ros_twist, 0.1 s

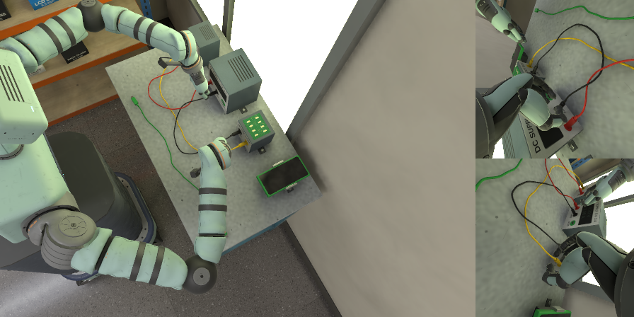R 541 -167 893, 26 -30 -92, 36 91 -20, 9, tips 15 24 91, 14 55 92, 6 37 62. L 584 80 891, 27 26 -93, -4 97 25, 9, tips 14 -24 91, 14 -55 92, 5 -37 62. Base. Camera 311 -462 1971, 23 24 -94, 87 -48 9

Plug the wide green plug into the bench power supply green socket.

right_twist: {linear: {x: -0.073, y: -0.118, z: -0.019}, angular: {x: 0.12, y: -0.14, z: -0.65}}
right_gripper: {position: 0.009}
right_thumb: {thumb_x: 0.000, thumb_y: 0.000, thumb_z: 0.000}
right_index: {index_x: 0.000, index_y: 0.000, index_z: 0.000}
right_middle: {middle_x: 0.000, middle_y: 0.000, middle_z: 0.000}
left_twist: {linear: {x: -0.028, y: 0.099, z: 0.014}, angular: {x: -0.16, y: -0.06, z: -0.04}}
left_gripper: {position: 0.010}
left_thumb: {thumb_x: 0.000, thumb_y: 0.000, thumb_z: 0.000}
left_index: {index_x: 0.000, index_y: 0.000, index_z: 0.000}
left_middle: {middle_x: 0.000, middle_y: 0.000, middle_z: 0.000}
cmd_vel: {linear: {x: 0.000, y: 0.000}, angular: {z: 0.00}}
